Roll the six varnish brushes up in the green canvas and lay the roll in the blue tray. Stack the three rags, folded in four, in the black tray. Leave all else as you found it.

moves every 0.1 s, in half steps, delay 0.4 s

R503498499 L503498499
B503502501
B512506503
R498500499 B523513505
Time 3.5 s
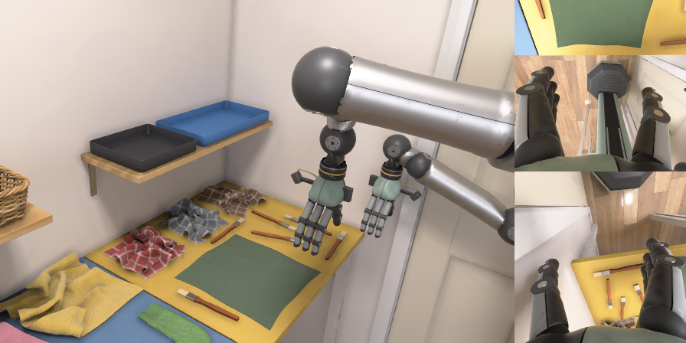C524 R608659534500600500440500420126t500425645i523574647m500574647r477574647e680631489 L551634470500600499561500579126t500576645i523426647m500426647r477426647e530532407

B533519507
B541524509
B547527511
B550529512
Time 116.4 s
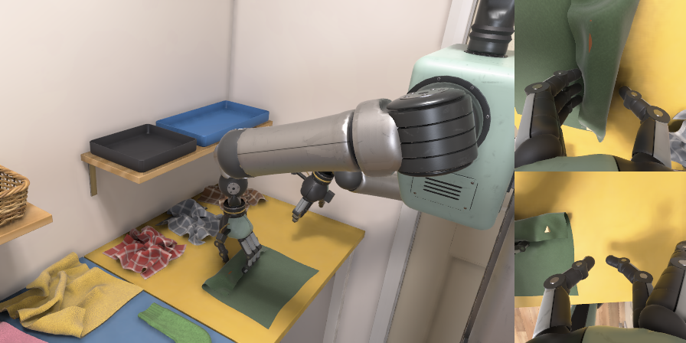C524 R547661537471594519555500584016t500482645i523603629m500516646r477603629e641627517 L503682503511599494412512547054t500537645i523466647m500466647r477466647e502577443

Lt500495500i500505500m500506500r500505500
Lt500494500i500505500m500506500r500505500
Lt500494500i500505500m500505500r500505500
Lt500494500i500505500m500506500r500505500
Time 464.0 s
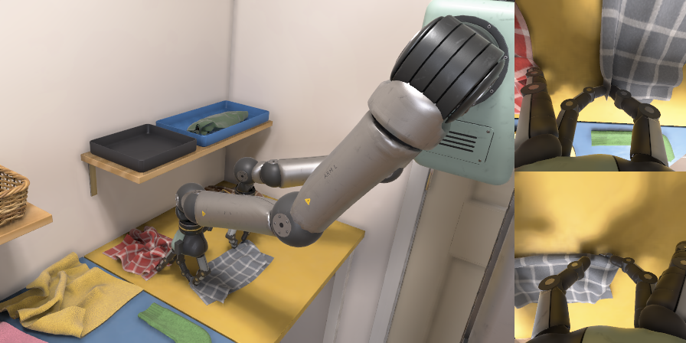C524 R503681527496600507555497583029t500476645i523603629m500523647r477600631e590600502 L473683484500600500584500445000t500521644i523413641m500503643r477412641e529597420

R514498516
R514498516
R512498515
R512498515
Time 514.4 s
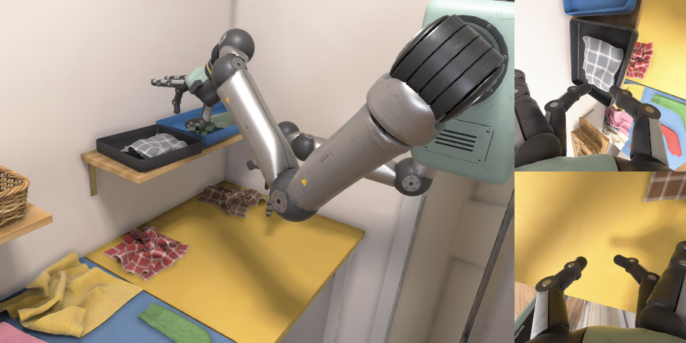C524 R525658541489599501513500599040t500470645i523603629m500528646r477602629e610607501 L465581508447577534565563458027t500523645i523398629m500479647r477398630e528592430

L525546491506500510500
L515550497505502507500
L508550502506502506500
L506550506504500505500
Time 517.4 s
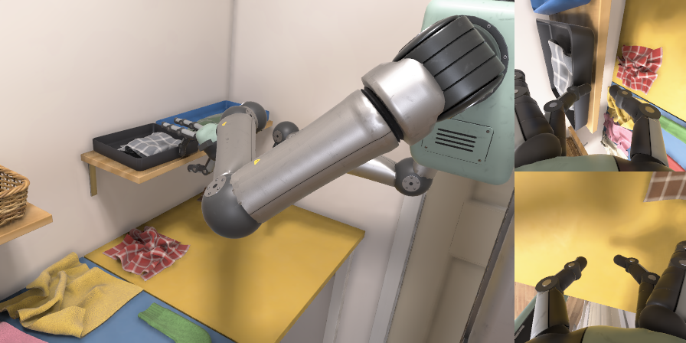C524 R524658541489599501513500599040t500470645i523603629m500528646r477602629e610607501 L468610509436565541555576466027t500523645i523398629m500478646r477398630e501581397

L524512459507482483500
L514516457507478483500
L508518459508476481500
L505520460507474479500
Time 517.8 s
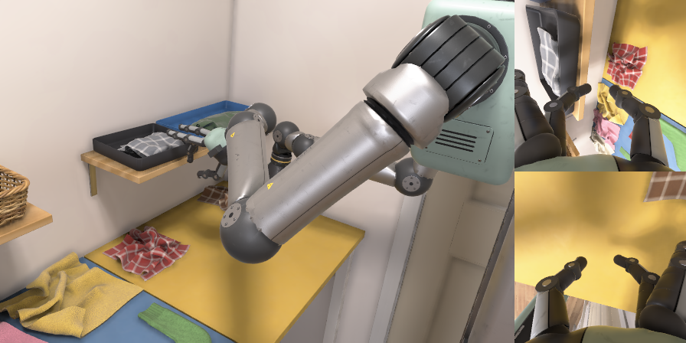C524 R525658541489599501513500599040t500470645i523603629m500528646r477602629e610607501 L475612501440570539565571473026t500523645i523398629m500479646r477398630e511591392

L504518462506474480500
L507518461508474481500
L505520460508474481500e556526509
L505520460508474481500e560524516
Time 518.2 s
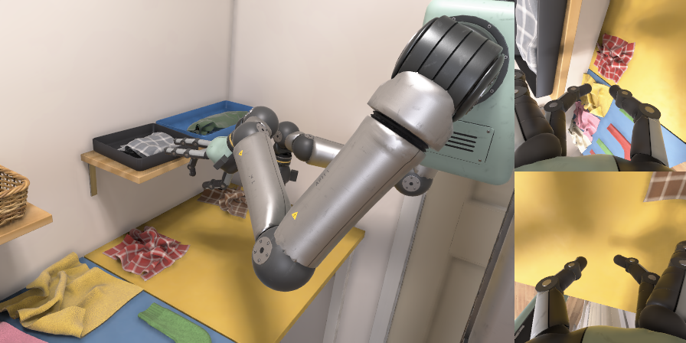C524 R524658541489599501513500599040t500470645i523603629m500528646r477602629e610607501 L477616492445577533578561489026t500523645i523398629m500479646r477398630e525599390

L505520460509474480500e559520513
L505518460507474479500e557516512
L505518460506474480500e555514516
L505520460508474481500e550510517
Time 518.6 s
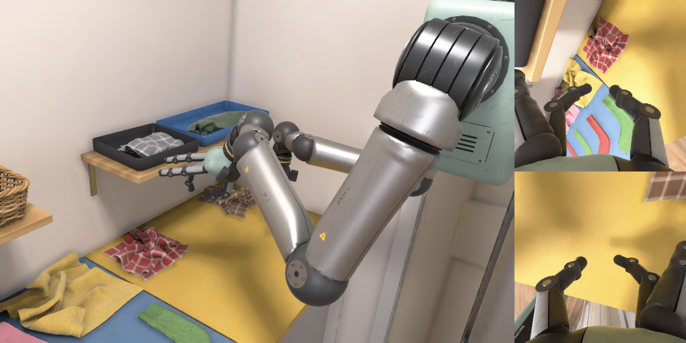C524 R525658541489599501513500599040t500470645i523603629m500528646r477602629e610607501 L478621483451583527587549509026t500523645i523398629m500479646r477398630e538605392

L504520462508476481500e547508518
L504516466507478483500e542504520
L502510474504484488500
L502506483502490492500
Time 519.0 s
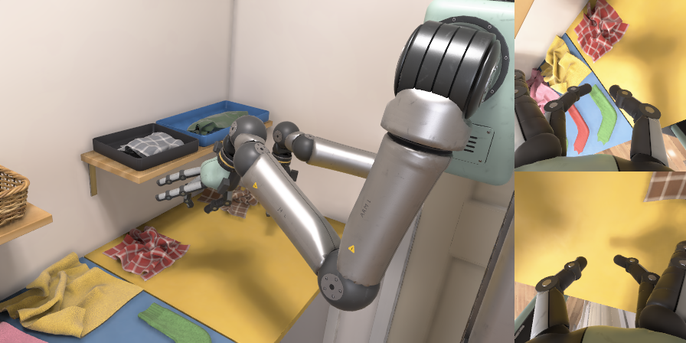C524 R525658541489599501513500599040t500470645i523603629m500528646r477602629e610607501 L479626474459588524590533529026t500523645i523398629m500479646r477398630e551609395

L503504490
hold
hold
hold
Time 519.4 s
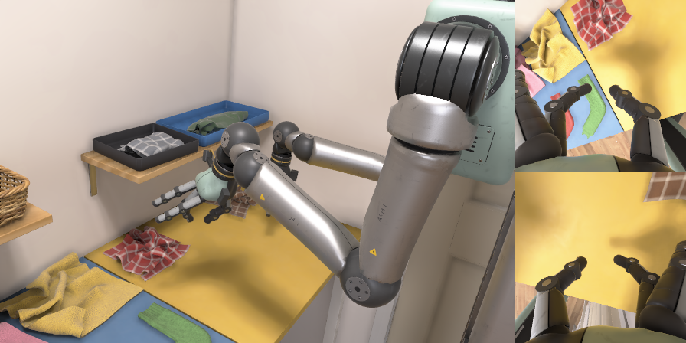C524 R525658541489599501513500599040t500470645i523603629m500528646r477602629e610607501 L479629469466591523588523541026t500523645i523398629m500479646r477398630e559609399

hold
R503498499e497506505 L502502501e496506500
Re498512508 L502510501e496512500
Re498516508 L501516498e496518503
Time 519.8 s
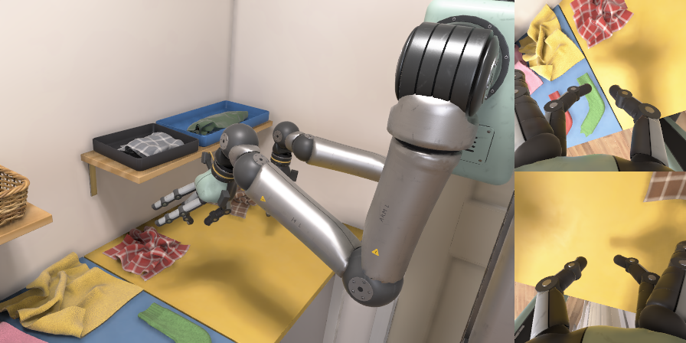C524 R525658541489599501513500599040t500470645i523603629m500528646r477602629e610607501 L480629468466591522588523541026t500523645i523398629m500479646r477398630e559609399

R500496500e497520510 L501520498e496522503
Re498526512 L503526499e496528503
Re497530514 L503530499e496532503
Re496534516 L503534499e498536504
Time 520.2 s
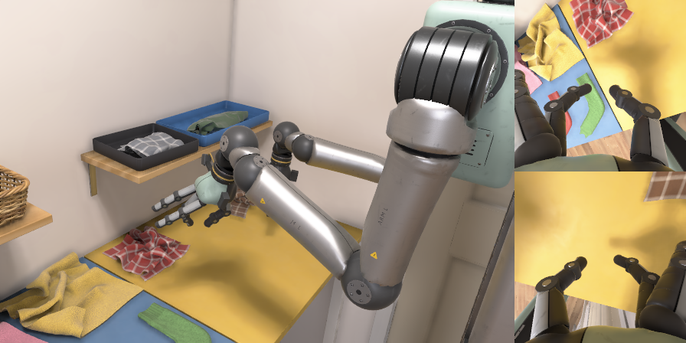C524 R525658541489599501513500599040t500470645i523603629m500528646r477602629e610609502 L479631468466591522588523541026t500523645i523398629m500479646r477398630e559612398

Re495536518 L503536499e498540504
R503496499e494536520 L501538498e496540503
Re494536520 L501540498e497542501
Re491534518 L503538499e497540501
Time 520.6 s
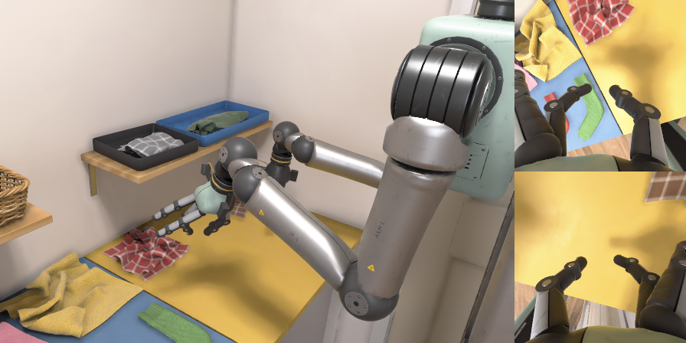C524 R525658541489599502513500599040t500470645i523603629m500528646r477602629e610616505 L480638468466591522588523541026t500523645i523398629m500479646r477398630e559619398

Re491534518 L503540499e497540501
Re489534517 L501540498e497540501
Re489534517 L501538498e498540504
Re490532515 L503534499e497538505
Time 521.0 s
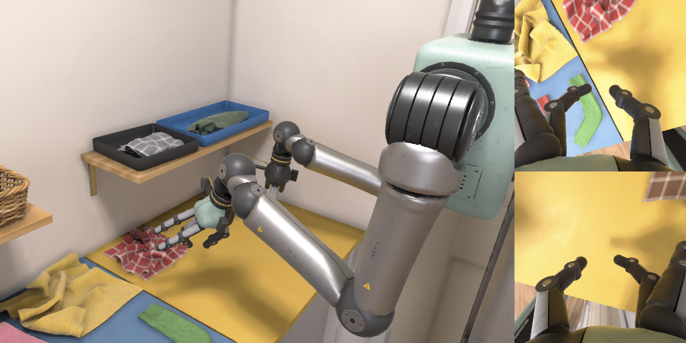C524 R525657541489599502513500599040t500470645i523603629m500528646r477602629e610624509 L480647468466591522588523541026t500523645i523398629m500479646r477398630e559628398

Re489526512 L503528499e498532504
R501500498e490522510 L501524498e496526503
Re491516509 L501520498e497522501
L503514499e497516501
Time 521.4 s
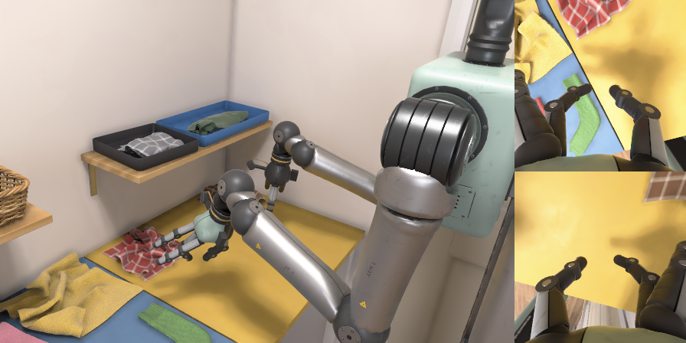C524 R525657541489599502513500599040t500470645i523603629m500528646r477602629e609632513 L480656468466591522588523541026t500523645i523398629m500479646r477398630e559636399

R503500499e492510494 L503510499e497510501
Re495506488 Le497504501
L501500498
hold
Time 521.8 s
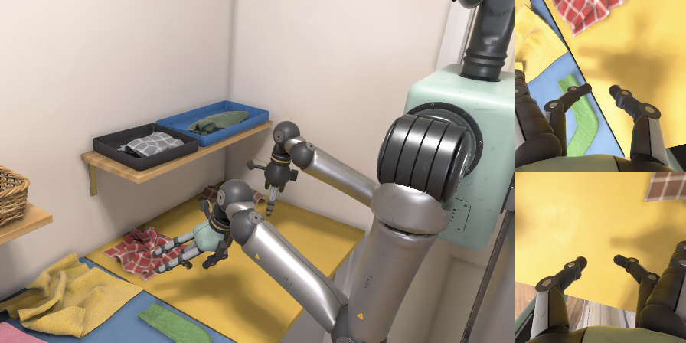C524 R525657541489599501513500599040t500470645i523603629m500528646r477602629e607636515 L480661468466591522588523541026t500523645i523398629m500479646r477398630e559641399

hold
hold
Re493502487
Re490504472
Re487504466
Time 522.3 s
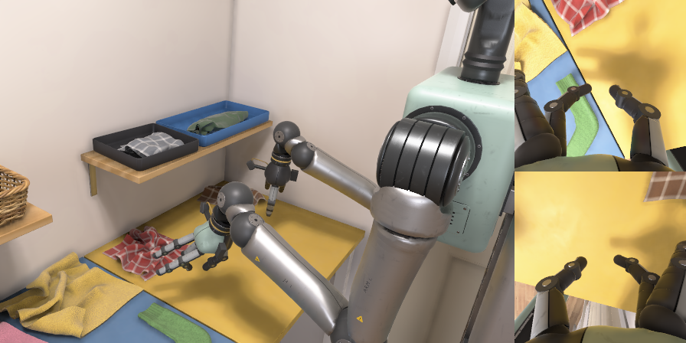C524 R525658541489599501513500599040t500470645i523603629m500528646r477602629e607637513 L480661468466591522588523541026t500523645i523398629m500479646r477398630e559642399

Re486502467
Re485500469
R501500498e484498471
R494502494502502501500e487498482 L503500499500498500500
